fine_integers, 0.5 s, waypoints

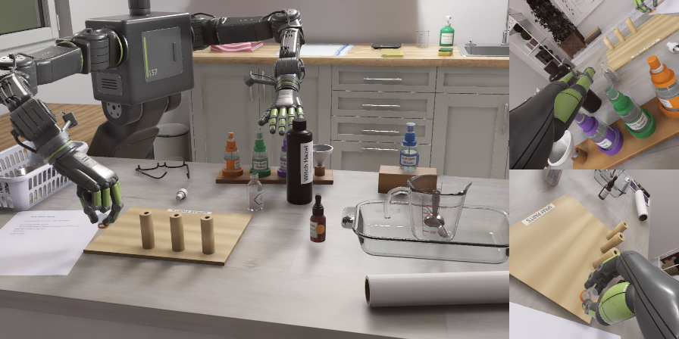R 486 -607 60, -1 0 -100, 91 41 -1, 13, tips 15 32 124, 24 60 125, 6 59 125, -10 40 64, -21 39 58. L 568 -96 92, 16 -27 -95, -46 83 -31, 29, tips 56 -104 74, 27 -143 97, 5 -153 102, -17 -145 97, -40 -122 85. Base. Camera 1344 -1300 512, -55 77 -32, 82 57 -3
48566,-60689,5986,-16949,-26342,24,1270,1470,3194,12417,2396,6041,12543,577,5888,12503,-1002,4022,6383,-2134,3905,5767,56795,-9564,9213,-7597,29165,-4636,2944,5552,-10381,7409,2653,-14316,9676,475,-15335,10178,-1746,-14461,9705,-4014,-12239,8517,0,0,0

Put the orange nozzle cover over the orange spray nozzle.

48411,-52036,10288,-16728,-26496,-148,35,1645,4559,11985,2250,5151,12273,597,5322,12250,-997,4021,5960,-2088,3984,5317,56826,-9548,9182,-7601,29169,-4631,2916,5624,-10343,7402,2649,-14317,9674,481,-15335,10178,-1734,-14416,9762,-4012,-12240,8515,7,4,-2
